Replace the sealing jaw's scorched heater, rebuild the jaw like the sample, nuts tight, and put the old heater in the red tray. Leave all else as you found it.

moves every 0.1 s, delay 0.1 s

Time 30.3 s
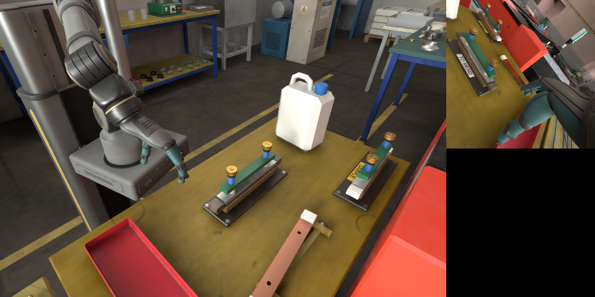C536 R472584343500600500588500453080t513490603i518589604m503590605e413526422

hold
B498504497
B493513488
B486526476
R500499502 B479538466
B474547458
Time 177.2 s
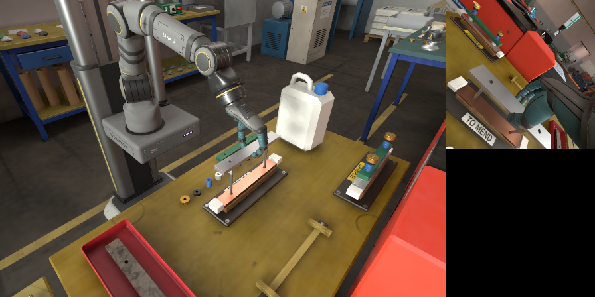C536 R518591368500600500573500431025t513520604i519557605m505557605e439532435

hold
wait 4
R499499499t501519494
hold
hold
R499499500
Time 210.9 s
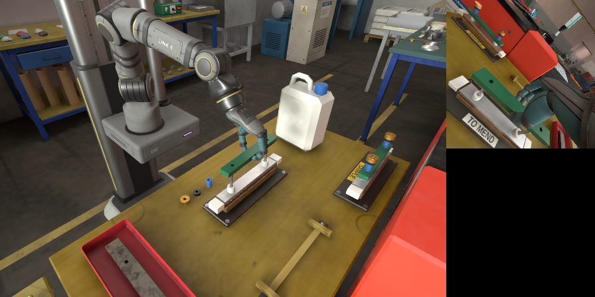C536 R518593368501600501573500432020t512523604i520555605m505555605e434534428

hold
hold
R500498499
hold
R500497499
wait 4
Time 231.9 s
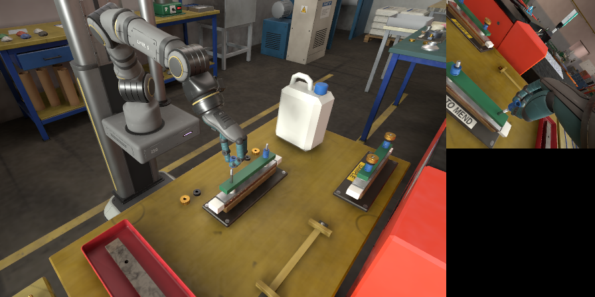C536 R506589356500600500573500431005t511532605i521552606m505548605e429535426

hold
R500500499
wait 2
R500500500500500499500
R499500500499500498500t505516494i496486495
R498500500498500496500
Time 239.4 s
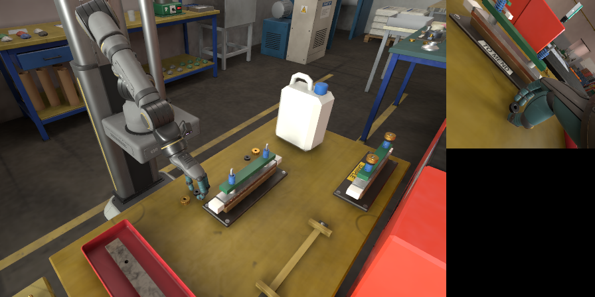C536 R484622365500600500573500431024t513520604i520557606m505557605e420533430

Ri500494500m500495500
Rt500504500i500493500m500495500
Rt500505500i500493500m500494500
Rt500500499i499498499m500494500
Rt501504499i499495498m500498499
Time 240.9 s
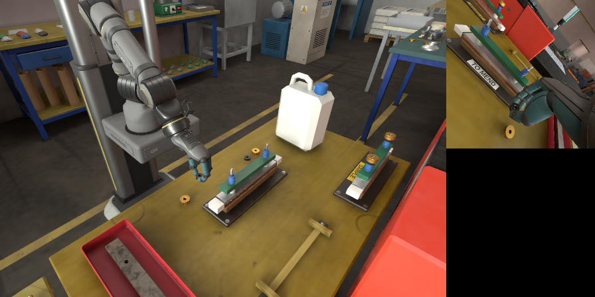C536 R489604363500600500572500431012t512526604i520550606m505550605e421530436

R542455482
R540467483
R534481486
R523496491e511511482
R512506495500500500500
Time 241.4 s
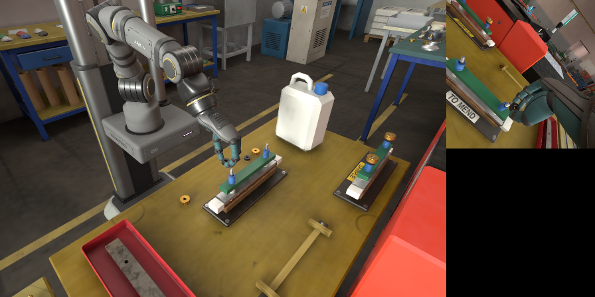C536 R505589357500600500573500431012t512526604i520550606m505550605e428534428

hold
R501504499
hold
hold
hold
hold
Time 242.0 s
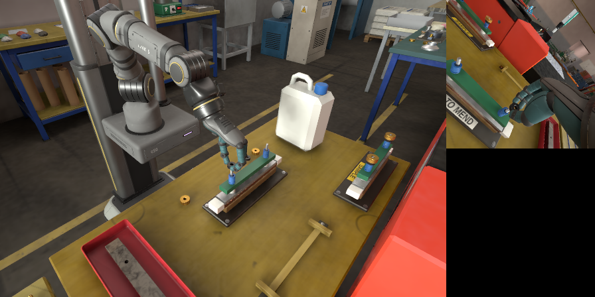C536 R507591356500600500573500431012t512526604i520550606m505550605e429536425

R500501501
R501503501
R501505501
R501506500
R500507500
R500507500
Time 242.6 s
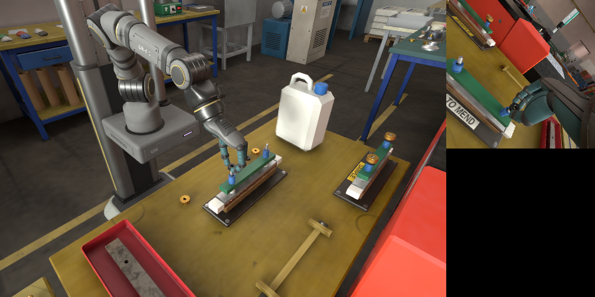C536 R507593356500600500573500431012t512526604i520550606m505550605e429536425

R500507500
R500507500
R500507500
R500507500
R500507500
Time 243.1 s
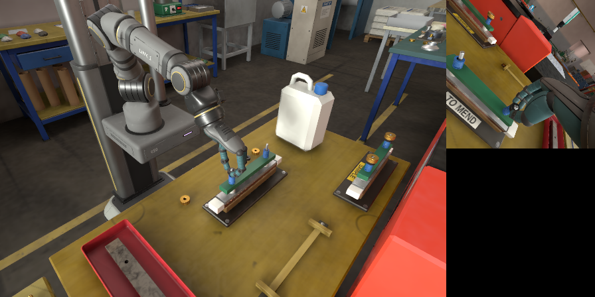C536 R507596356500600500573500431011t512526604i520550606m505550605e429536425

R500507500t501516495m500494498
hold
hold
hold
R500502500t501508498i499495498m500497499
R500503500t501500500i500501500m500499500
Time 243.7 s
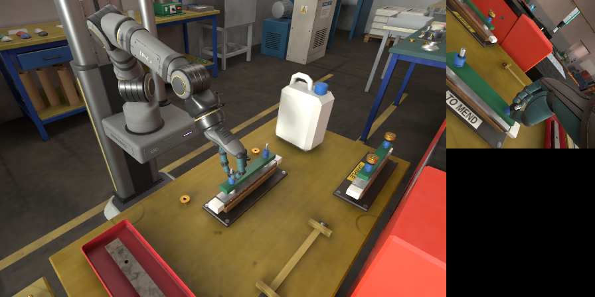C536 R507598356500600500573500431012t512526604i520550606m505550605e429536424

Rt500499500m500501500
R500502500t500499500i500502500m500502500
Rt500498500i500502500m500503500
Rt500498500i500503500m500503500
R500498499t501491500i500511500m500510500
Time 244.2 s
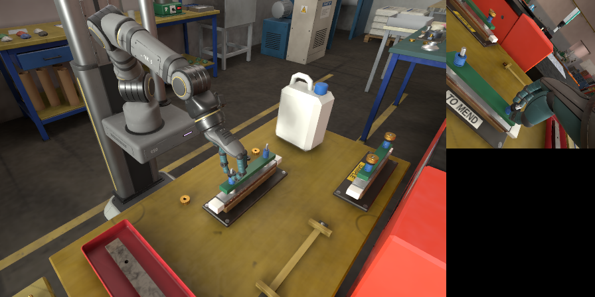C536 R507598356500600500573500431016t511523604i520552606m505552605e429536424

R500495499t501490500i500512499m500512500
R500485499t501493500m500509500
R499475500
R494472500i500501500
R486477501
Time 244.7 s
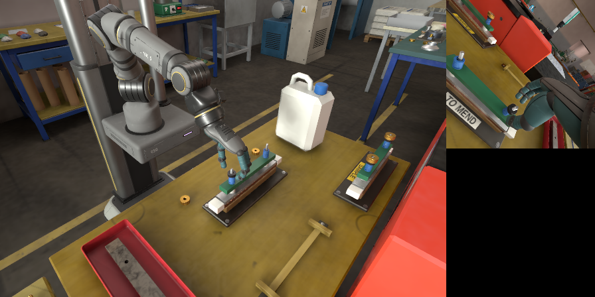C536 R507594356500600500573500431037t512514604i520564605m505564605e429536425

R468493501
R451509502
R441526503
R441536503e472493517
R449544503e475499508
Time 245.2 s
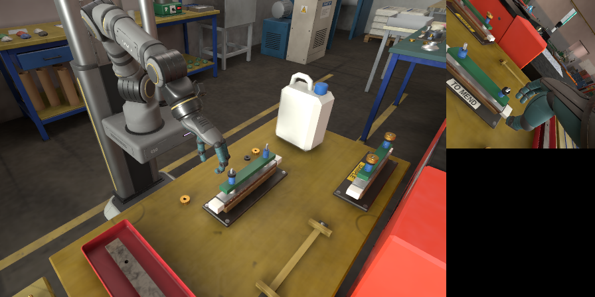C536 R493593357500600500573500431037t512514604i520564605m505564605e422532432

R460547502e479503499
R475542502e487505494
R488532501e493505492
R496519501
hold
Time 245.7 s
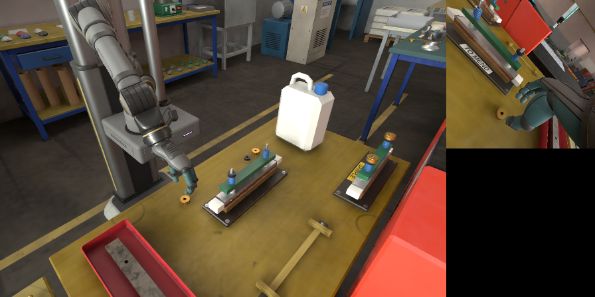C536 R477610358500600500573500431037t512514604i520564605m505564605e415532432

hold
hold
hold
R501505499
R501512499
R501521499
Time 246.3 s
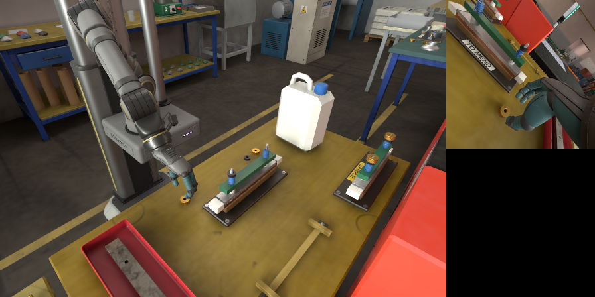C536 R477613358500600500573500431037t512514604i520564605m505564605e415533431

R501525499
R501522499
R501517500
R500510500
hold
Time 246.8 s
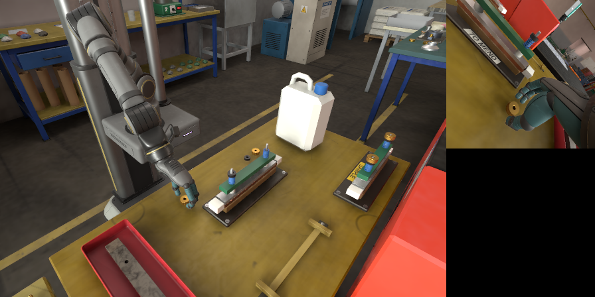C536 R478621358500600500573500431037t512514604i520564605m505564605e415535427

hold
hold
Rt500505500i500495500m500495500
hold
Rt500505500i500495500
Rt500504500i500495500m500495500
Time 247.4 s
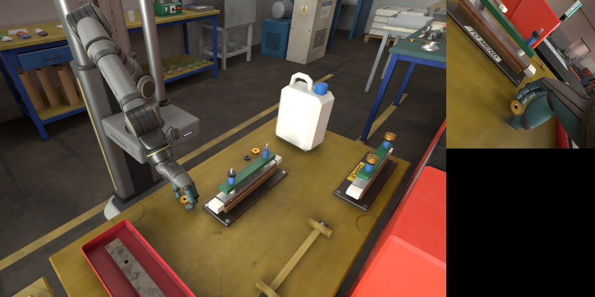C536 R477622357500600500573500431032t512517604i520562605m505561605e415535427

Rt500504500i500495500m500495500
Rt500504500i500494500m500495500
Rt500504500i500494500m500495500
Rt500504500i500493500m500495500
Rt500499500i500493499m500497500
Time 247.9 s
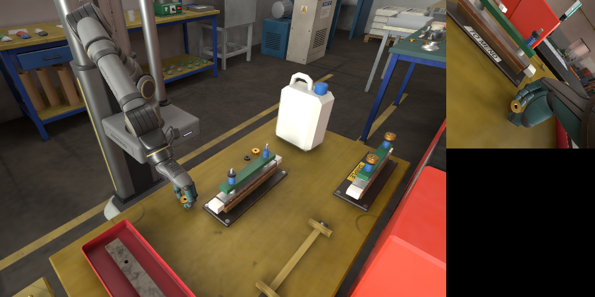C536 R478622357500600500573500431021t512521604i520557606m505554605e415535427

Rt500501500i499496500m500499500
Rt501508498i499496498m500497498
Rt502515496i498494498m500495497
Rt502519495i498492497m500493497
R500501500i498491497
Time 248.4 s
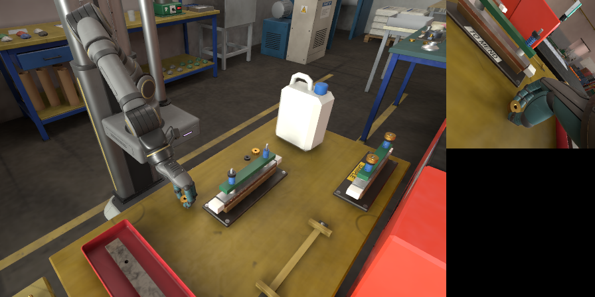C536 R478622357500600500573500431018t513522604i520554606m505552605e415535427

R500495500i499490497
R501485500500499501500m500493497
R506468499500497500500t502516495
R515453498500493500500
R526444498500490500500
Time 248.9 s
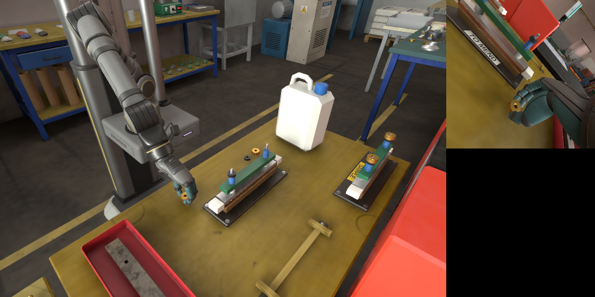C536 R478618358500600500573500432017t512523604i521554606m506552605e415535428

R536443498500489500500
R545447498500488500500
R550453497500489500500
R551462497500490500500
R546474497500491500500
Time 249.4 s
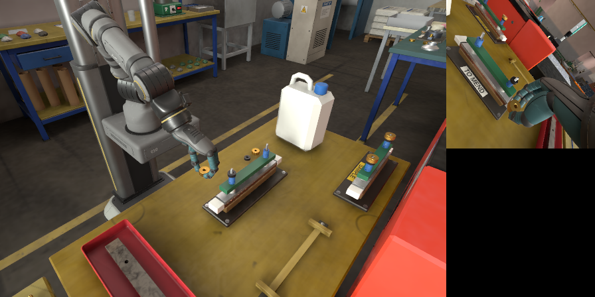C536 R491597357500600500582500443017t512523604i521554606m506552605e419535427

R535487498500493500500
R521501498
R509507499
hold
R500502500500500499500
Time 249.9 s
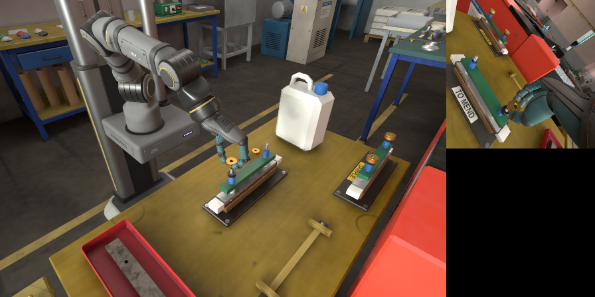C536 R506590356499600500588501452017t512523604i521554606m506552605e426539420

R500500499
hold
hold
R500500500
R500501500
R499503499
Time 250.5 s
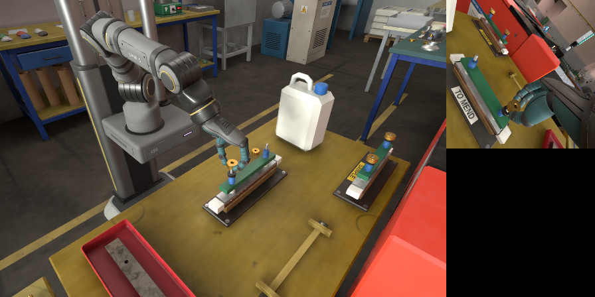C536 R507591356500600500588500452017t512523604i521554606m506552605e426539420

R499505499
R499506499
R500507500
R500506500
R500505500
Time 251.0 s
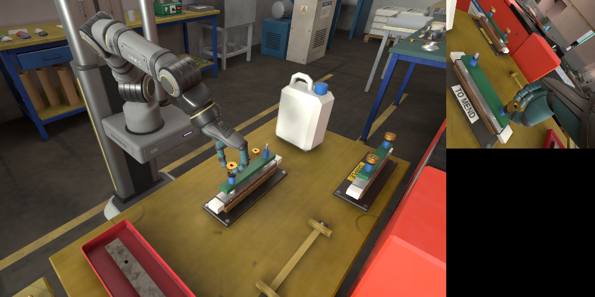C536 R506593356500600500588500452017t512523604i521554606m506552605e426539420

Rt504516495
hold
hold
R512500499500499500500t502508498i499495499m500496499
R523501497500498500500t499500500i500499500m500500501
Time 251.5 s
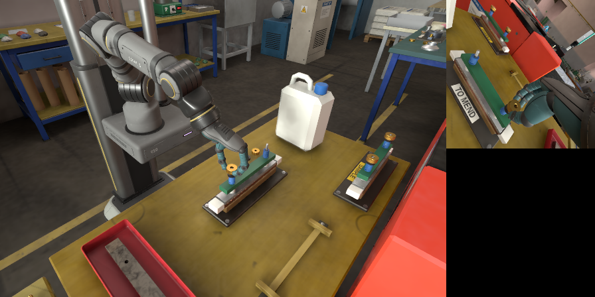C536 R506594355500600500588500452017t513523604i521554606m506552605e426540419

R527501497500497500500t499500500i500502500m500502500
R525501498500496500500t501505499i501505500m500504500
R520501497500496500500t503512499i500505500m500504500
R517501493500496499500t503516499i500504500m500504500
R512501488499497499500t499515499i500509500m500510500
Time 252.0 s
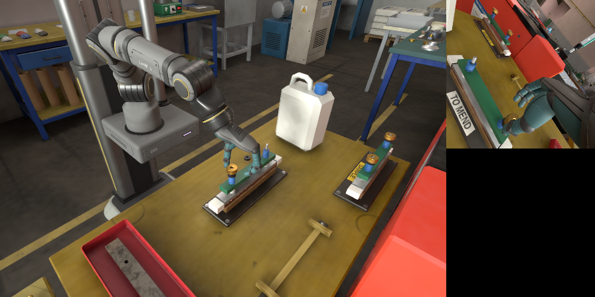C536 R514594355499600501590501456040t514501605i521556605m506554605e431543416

R505501484499497500500t494505499i499513500m500515500
R497501486500496500500t494495499i499512500m500514500
R492501490500496500500t495492500
R488500495500496500500t496491500
R487500500500496500500t497489500e487500498
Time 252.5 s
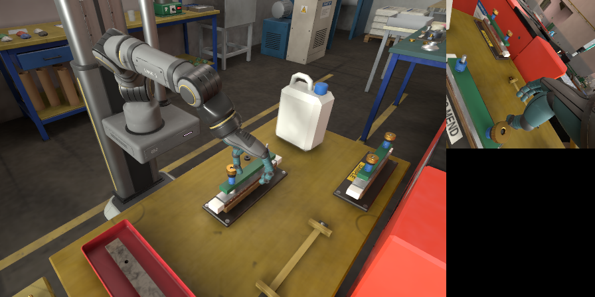C536 R516595351500600500592500460041t513516604i520570605m506570605e434548412

R488500505t499487500e486498500
R490500509500497500500t502488500e486496502
R494500511500497500500t504491500e490494504
R499499513500496500500t505495500
R503500512500496500500t505498501
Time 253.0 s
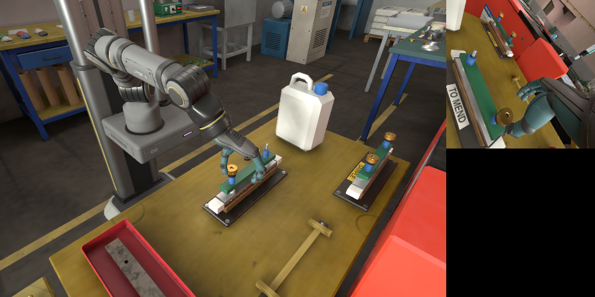C536 R511595352499600500593500465055t509503604i520571605m506571605e429547412

R507500510500496500500t504501501
R510500506500497500500t504503501
R512500502500497500500t503505501
R512500498500497499500t502507500
R512500494500496499500t499509500
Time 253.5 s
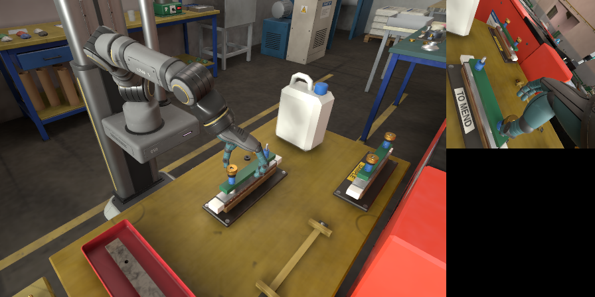C536 R514595356499600500595501470059t515498604i520571605m506571605e430546412

R508500490500496500500t496511500
R504500486500496500500t493511500
R496501486500497500500t491508500
R490501487500497500500
R486501493500496500500t489498500
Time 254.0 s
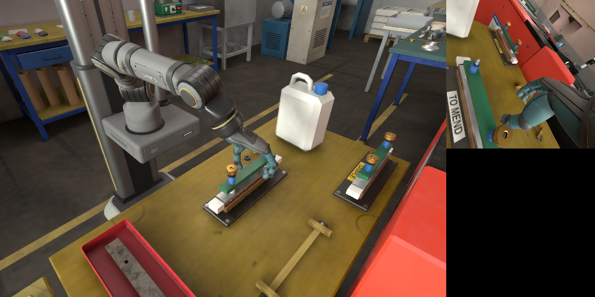C536 R518595353500600500597500474044t519513604i520571605m506571605e434551409

R486501498500496500500t491493500
R486501504500496500500t494489501
R489501508500496500500t498488501
R493501511500496500500t502490500
R498500512500497500500t504492500
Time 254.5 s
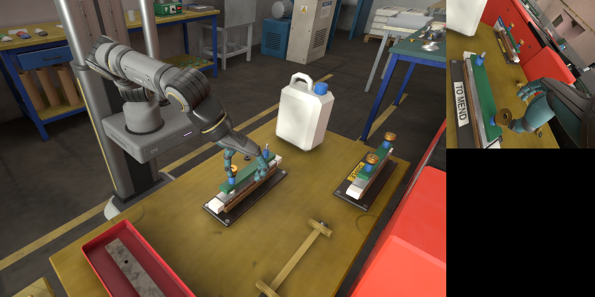C536 R512595352500600500598500479048t506510604i520571605m506571605e430550409

R503500512500497500500t506495500
R507499510500497500500t507498501
R510499507500496500500t507501501
R512500503t506505501
R513500498500497500500t504508501
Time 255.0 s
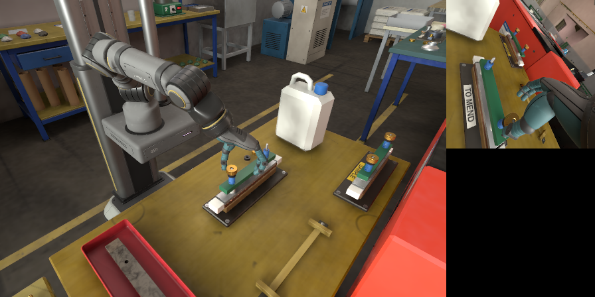C536 R513595357500600500599500484060t511498604i520571605m506571605e429549410

R513500494500497500500t501510500
R509500489500496500500t498512500
R503500486500496500500t494511500
R496501486499496500500t493509500
R490501488499496500500t488504500
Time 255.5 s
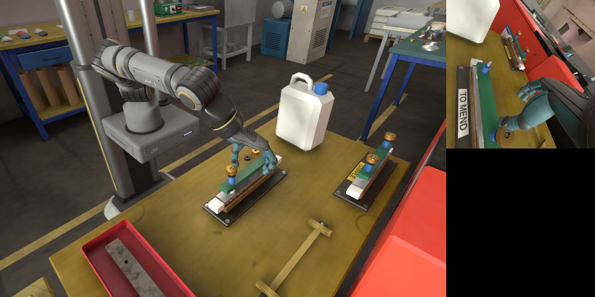C536 R518595356500600501599500489049t524509604i520571605m506571605e434553408

R487502493500496500500t488498500
R485502497500496500500t489492500
R486502503t493488501
R489501507500497500500t498486501
R493500511500497500500t502487501
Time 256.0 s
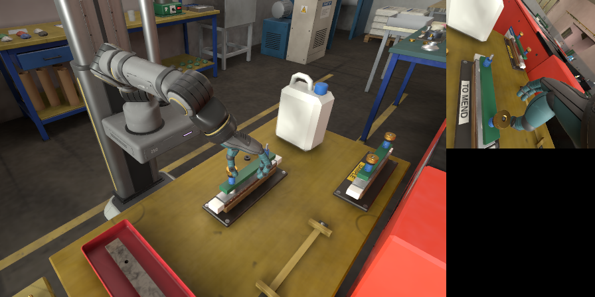C536 R514595353500600500600500494043t506515603i520571605m506571605e432554407

R498500512500496500500t506491500
R502500512500496500500t507494500
R506500510500497500500t508498500
R510500507500497500500t507502501
R512500504500497500500t506504501
